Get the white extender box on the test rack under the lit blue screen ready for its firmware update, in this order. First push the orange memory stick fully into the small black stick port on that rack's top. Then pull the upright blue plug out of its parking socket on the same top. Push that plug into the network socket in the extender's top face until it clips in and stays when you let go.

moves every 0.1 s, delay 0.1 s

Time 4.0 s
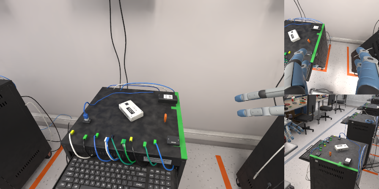C533 R584553318501571570600497501126t518426647i518574647m482574647r482426647e524482206

hold
R497502502499497497500t500504500i500496500m500496500r500504500
R493505505499492492500t500507500i500493500m500493500r500507500
R489509508498488488500t500510500i500490500m500490500r500509500
R487511510497485485500t500510500i500490500m500490500r500510500
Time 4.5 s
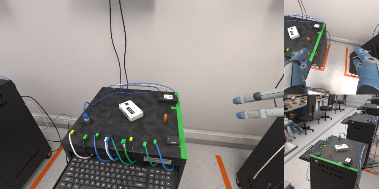C533 R582554320501572570599490509120t518432647i518568647m482568647r482432647e526481205

R485512512497484484500t500508500i500490500m500490500r500510500
R484512513497483484500t500506500i500490500m500490500r500511500
R484512513496483484500t500505500i500489500m500489500r500511500
R484512513496482485500t500506500i500489500m500489500r500511500
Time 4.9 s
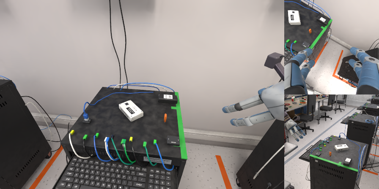C533 R576559325502575566589469533096t518442647i518555647m482555647r482445647e534480203

R483512513497482485500t500507500i500489500m500489500r500511500
R483512513497482485500t500508500i500489500m500489500r500511500
R483511513496482485500t500508500i500489500m500489500r500511500
R483511514496482485500t500508500i500489500m500489500r500511500
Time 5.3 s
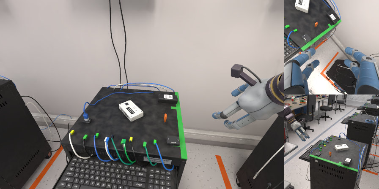C533 R569565330502578562568453556074t518451647i518542647m482542647r482458647e544477207

R482511514497482486500t500508500i500489500m500489500r500511500
R482511514497482486500t500508500i500488500m500488500r500512500
R482511514496481486500t500509500i500493500m500493500r500507500
R482512514496481486500t500510500i500494500m500494500r500506500
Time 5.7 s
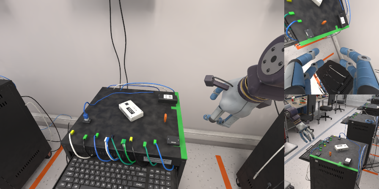C533 R562569336503581559540445573051t518462647i518528647m482528647r482472647e550475215

R481512515496481487500t500511500i500496500m500496500r500504500
R481512515497481487500
R481512515497480487500t500508498i500486496m500486496r500514496
R481512515496480487500t500502500i500499500m500499500r500501500
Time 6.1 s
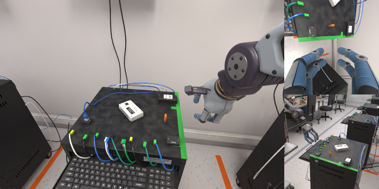C533 R555575342504583555507445583034t518473647i518523647m482523647r482477647e554472226

R482512517496481487500t500503499i500498499m500498499r500502499
R482513517496481488500t500501500i500506501m500506501r500494501
R482513516496480488500
R482514516496480488500
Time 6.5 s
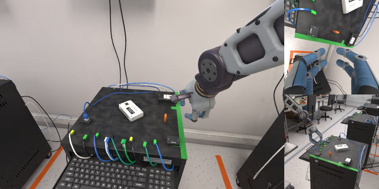C533 R547580349504586551473452583028t518477646i518521646m482521646r482479646e554471238

R482514517496480488500
R483514518496480489500
R483514518496479489500
R484515519496479489500
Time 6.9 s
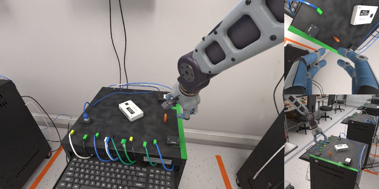C533 R540586356505588547442465573030t518477646i518523646m482523646r482477646e551472252

R486516519496479489500
R488517520496479490500
R491517521496479490500
R493517521496479490500
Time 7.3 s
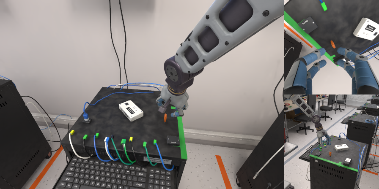C533 R534593364505591542417480553030t518477646i518523646m482523646r482477646e548475265

R496515519496479490500
R497512517497479490500
R499509513497482492500
R499506509497486494500
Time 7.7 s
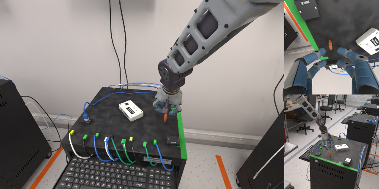C533 R532599372506592539403495526030t518477646i518523646m482523646r482477646e545479277

R499504505498491496500
hold
R500500500
hold
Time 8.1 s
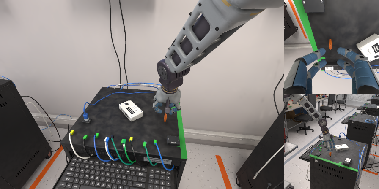C533 R532600374506593537401500515030t518477646i518523646m482523646r482477646e544480281

hold
R500501501t500499500
R502507504t500503500i500497500m500497500r500503500
R504514507i500496500m500496500r500504500
R504519507t500504500r500504500
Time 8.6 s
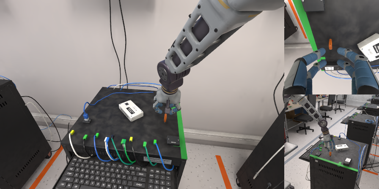C533 R533602375506593537401500515028t518478646i518522646m482522646r482478646e544480282

R502519504t500504500i500496500m500496500r500504500
R501514502501499500500i500496500m500496500r500504500
R500509501t500504500i500496500m500496500r500504500
Rt500504500i500496500m500496500r500504500
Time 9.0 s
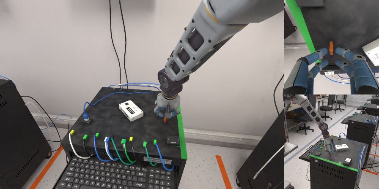C533 R533609376505593537401500514018t518483646i518517646m482517646r482483646e543483287

Ri500496500m500496500r500504500
R500500499t500504500i500496500m500496500r500504500
Ri500496500m500496500r500504500
Rt500504500i500496500m500496500r500504500
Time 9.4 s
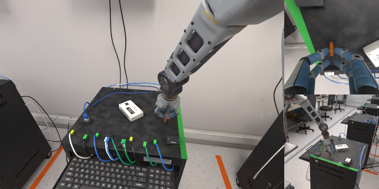C533 R533609376505593537401500514009t518487646i518513646m482513646r482488646e543483288

Rt500499500i500501500m500496500r500504500
Ri500501500m500496500r500504500
Rm500496500r500504500
Rm500496500r500504500
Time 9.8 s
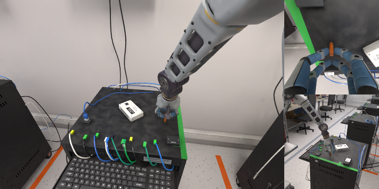C533 R533609376505593538401500514010t518487646i518513647m482508646r482492646e543483288

Rt500506498i500491496m500492496r500508496
Rt500517492i500475487m500477486r500523486
Rt500499501i500501501m500497500r500502500
Rt500509496i500487494m500485493r500515493
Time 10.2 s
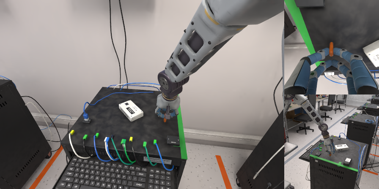C533 R533609376505593538401500514005t518489645i518510645m482505645r482495645e543483288

Rt500519490i500472484m500471482r500529482
Rt500527483i500462473m500461470r500539470
Rt500526484i500463475m500462471r500538471
hold
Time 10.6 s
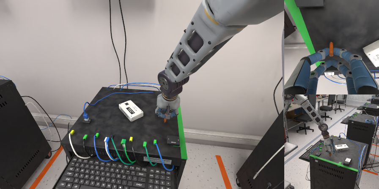C533 R533609376505593538401500514003t518490645i518509645m482505646r482495646e543483288

hold
R500493500
R501486499
R502480491
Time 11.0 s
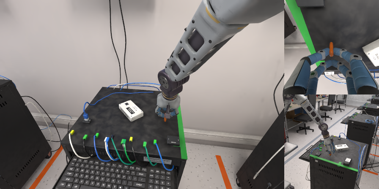C533 R533607376505593538401500514003t518490645i518509645m482505646r482495646e544483287

R503480481
R505484469
R507492461499501500500
R507497456
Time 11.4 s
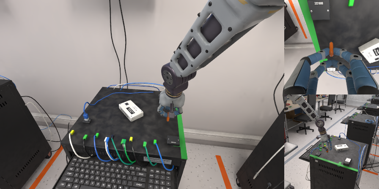C533 R535600367505592538401500514003t518490645i518509645m482505646r482495646e546478277

R506501457
R505503464
R504506473
R503507484
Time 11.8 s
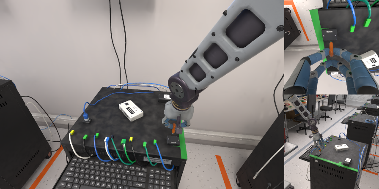C533 R538601350506593537401500515003t518490645i518509645m482505646r482495646e548474264

R501508493
R500505498
hold
hold
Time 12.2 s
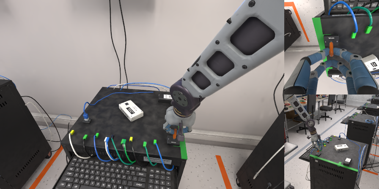C533 R538603347506593537401500515003t518490645i518509645m482505646r482495646e548474263

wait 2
R500501501
R501503503
R501504504
R500505502
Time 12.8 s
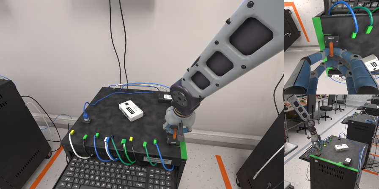C533 R538604348506593537401500515003t518490645i518509645m482505646r482495646e548474264

R500506500
R500506500
R500506500
R500506500
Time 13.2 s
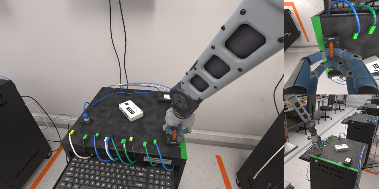C533 R538606348506593537401500515003t518490645i518509645m482505646r482495646e548475266

R500508500
R501510500
R501512500
R500500500
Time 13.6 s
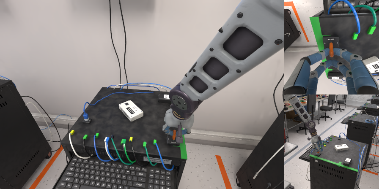C533 R538607348505593537401500515003t518490644i518509644m482505646r482495646e547475267

R501499500
hold
hold
hold
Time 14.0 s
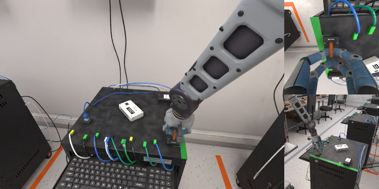C533 R538606348506593537401500515003t518490644i518509645m482505646r482495646e548475266

hold
R501500500
R501498500
hold
hold
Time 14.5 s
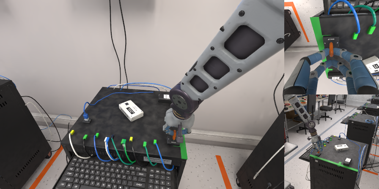C533 R538606348506593537401500515003t518490644i518509645m482505646r482495646e548475266

Rt500519490i500470482m500470480r500530480
R500500500t500507498i500489496m500489495r500511495
Rt500499500i500500501m500500501r500500501
R501500501500500500500i500501500m500501500r500499500
R501500501t500500499
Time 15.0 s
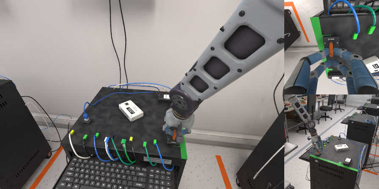C533 R538606348506593537401500515005t518489645i518510646m482506646r482494646e548475266

Rt500500499i500500499m500500499r500500499
Rt500497500i500501499m500502499r500498499
R500500500t500492501i500506500m500507500r500493500
Rt500492501i500507500m500511500r500489500
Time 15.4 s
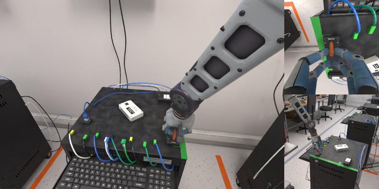C533 R538606348506593537401500516010t518486644i518513645m482508646r482492646e548475266

Rt500495502i500506501
Rt500498501i500502501
R500495500t500496501i500504501m500506501r500494501
R500488500t500492500i500507500m500509500r500492500
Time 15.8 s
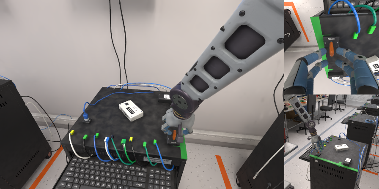C533 R538606348506593537401500515024t518480646i518519646m482518646r482482646e548475266

R496479500t500492500i500508500m500509500r500491500
R490473501t500496500i500506500
R475475504
R460485506500500500500
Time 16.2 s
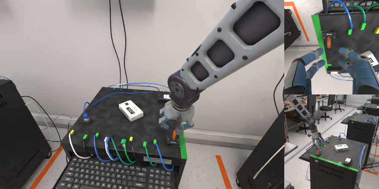C533 R535597349506593537401500516039t518472646i518527646m482527646r482473646e549473260

R450494508501500500500
R448499508
R447502507501500500500
R447502507
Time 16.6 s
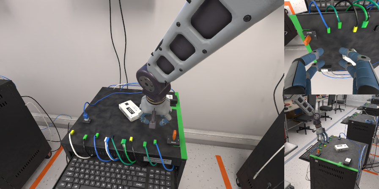C533 R515594352506592538401500516039t518472646i518528646m482528646r482472646e543474262

R447502508502499501500
R447502508
R448501507
R448502507501500500500
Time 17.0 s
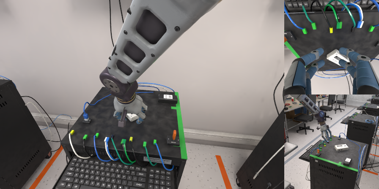C533 R492595355506591540401500515039t518472646i518528646m482528646r482472646e533478269

R448502507502500500500
R447502508
R447501508
R447502508501499500500
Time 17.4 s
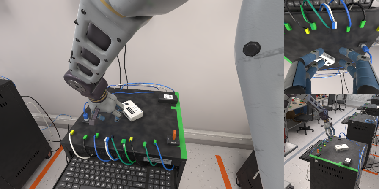C533 R470596359507591542401500516039t518472646i518528646m482528646r482472646e521483276

R448502507502499500500
R449502507502500500500
R454501506
R462501506502500500500
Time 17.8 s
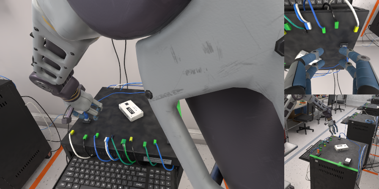C533 R449596362507590543401501516039t518472646i518528646m482528646r482472646e507491281

R473501504
R481501503
R490500501
hold
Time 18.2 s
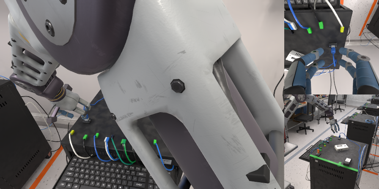C533 R438597364508589545401501515039t518472646i518528646m482528646r482472646e499497283

hold
hold
hold
R500506507t500503500i500498500m500498500r500502500
R501512515t500505500i500495500m500495500r500505500
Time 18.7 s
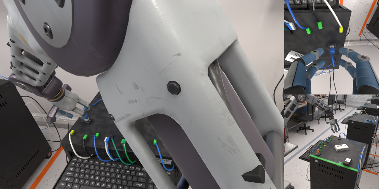C533 R438597364507589545401500515039t518472646i518528646m482528646r482472646e499497283

R502519522
R503521524t500505500i500495500m500496500r500504500
R503520523t500505500i500495500m500496500r500504500
R502516519501499501500t500505500m500496500r500504500
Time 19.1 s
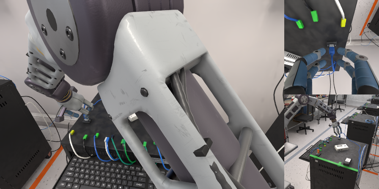C533 R439605373507589545401501515028t518478646i518522646m482523646r482477646e497503289

R501511513t500505500i500496500m500496500r500504500
R502507508t500505500i500496500m500496500r500504500
R501503504500500500500t500505500i500496500m500496500r500504500
Rt500505500i500495500m500496500r500504500
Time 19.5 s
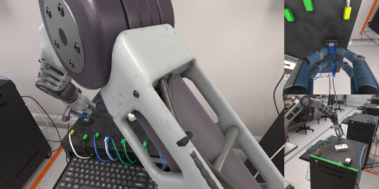C533 R439609378506589545401500515017t518485647i518517646m482518646r482482646e496506293

Rt500499500i500501500m500496500r500504500
Ri500501500m500496500r500504500
Rm500496500r500504500
Rm500496500r500504500
